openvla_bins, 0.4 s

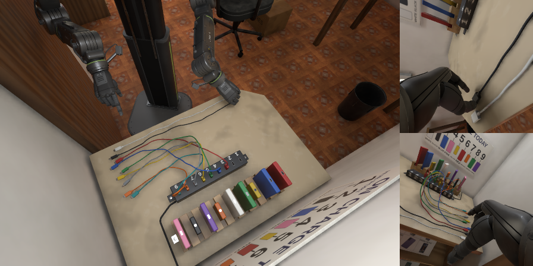R -271 -101 727, 20 60 77, 25 73 -63, 60, tips 13 -11 103, 13 88 104, 5 36 63, -9 33 56, -18 33 50. L 131 -137 874, 40 11 91, -57 -74 34, 12, tips 13 -22 104, 13 -56 105, 6 -37 63, -8 -34 56, -18 -32 50. Base. Camera 759, 1 -43 -90

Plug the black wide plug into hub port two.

128 128 128 128 128 128 191 128 128 128 128 128 128 128 128 128 128 128 128 128 128 128 127 135 143 128 128 128 37 128 128 128 128 128 128 128 128 128 128 128 128 128 128 128 128 128 128
